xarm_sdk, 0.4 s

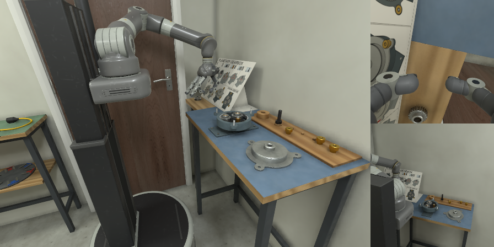R 496 286 82, -3 -1 -100, -96 -27 4, 34, tips 0 -30 158, 30 124 157, 0 28 160, -30 125 157. Camera 176 -758 372, 15 90 -41, 98 -19 -7
arm.set_servo_cartesian([495.9, 286.1, 81.8, 177.9, -0.1, -74.0])
arm.set_gripper_position(191)
arm.move_thumb(0.0, -29.9, 157.7)
arm.move_index(30.3, 124.5, 156.8)
arm.move_middle(0.0, 27.6, 159.9)
arm.move_ring(-30.3, 124.7, 157.0)

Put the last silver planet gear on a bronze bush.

arm.set_servo_cartesian([483.7, 371.3, 81.3, 178.2, -0.2, -50.1])
arm.move_thumb(0.0, -29.5, 157.6)
arm.move_index(30.3, 124.6, 156.7)
arm.move_middle(0.0, 28.0, 159.8)
arm.move_ring(-30.3, 124.7, 157.1)
